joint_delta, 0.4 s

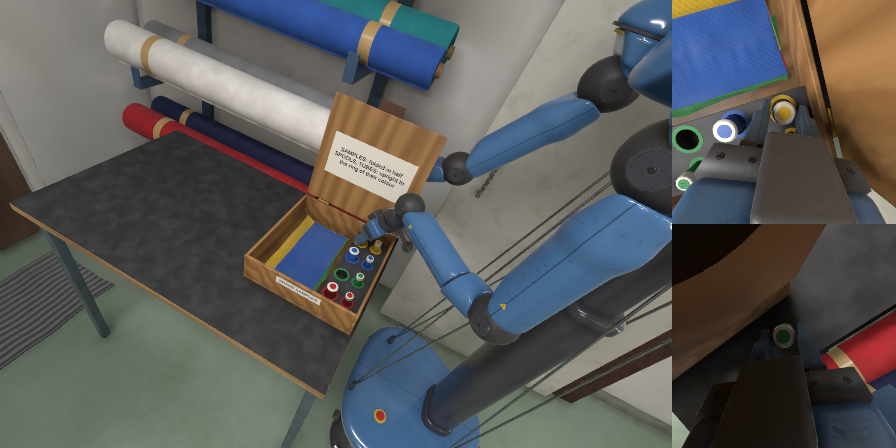R joints 1 25 58 25 -74 -72, 616 -133 48, 18 40 -90, 92 -40 0, 37. L joints -39 -4 102 -6 -74 14, 419 -34 77, 37 -18 -91, -43 -90 0, 38. Torso joints 773. Base. Camera 323 699 753, 19 -72 -67, -87 -44 22

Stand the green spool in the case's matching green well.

R500501499500500500494 B500500500
